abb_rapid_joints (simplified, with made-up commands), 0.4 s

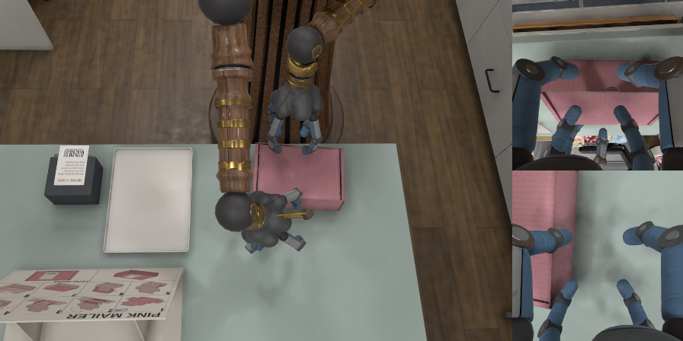R joints -12 36 18 32 13 -79 41, 691 -63 910, -18 40 -90, 65 -63 -41, 100, tips 0 -60 179, 60 0 179, 0 59 179, -60 0 179. L joints -58 -10 12 97 -14 -71 1, 463 -26 930, 38 -2 -93, -62 74 -27, 80, tips 0 50 179, 49 0 179, 1 -50 179, -50 1 179. Torso joints 722. Base. Camera 1035 -171 2040, -40 4 -92, 2 100 4
T_ROB_R: MoveAbsJ [-11.9,36.3,18.0,32.1,12.6,-79.1,40.6], v10, fine, tool0;
T_ROB_R: g_MoveTo 99.5;
T_ROB_R: Set_thumb [0.0,-59.7,178.7];
T_ROB_R: Set_index [59.6,0.1,178.9];
T_ROB_R: Set_middle [-0.3,59.4,178.9];
T_ROB_R: Set_ring [-59.9,0.0,178.6];
T_ROB_L: MoveAbsJ [-57.6,-9.8,11.5,97.2,-13.8,-71.5,1.0], v10, fine, tool0;
T_ROB_L: g_MoveTo 79.8;
T_ROB_L: Set_thumb [0.0,49.6,178.6];
T_ROB_L: Set_index [49.0,-0.1,179.1];
T_ROB_L: Set_middle [1.0,-49.8,179.1];
T_ROB_L: Set_ring [-50.1,1.0,178.8];
Set_torso [722.2];
Set_base [0.0,0.0,0.0];

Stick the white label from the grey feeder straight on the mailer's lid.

T_ROB_R: MoveAbsJ [-13.3,30.8,18.4,48.8,13.6,-89.1,42.5], v200, fine, tool0;
T_ROB_R: g_MoveTo 81.1;
T_ROB_R: Set_thumb [0.0,-47.7,178.7];
T_ROB_R: Set_index [47.6,0.1,178.9];
T_ROB_R: Set_middle [-0.3,47.4,178.9];
T_ROB_R: Set_ring [-48.9,0.0,178.6];
T_ROB_L: MoveAbsJ [-56.8,-10.6,12.0,101.7,-11.8,-74.4,-1.4], v80, fine, tool0;
T_ROB_L: g_MoveTo 61.6;
T_ROB_L: Set_thumb [0.0,38.6,178.6];
T_ROB_L: Set_index [37.0,-0.1,179.1];
T_ROB_L: Set_middle [0.4,-37.4,178.8];
T_ROB_L: Set_ring [-38.7,-0.2,178.6];
Set_base [-0.1,0.1,0.0];
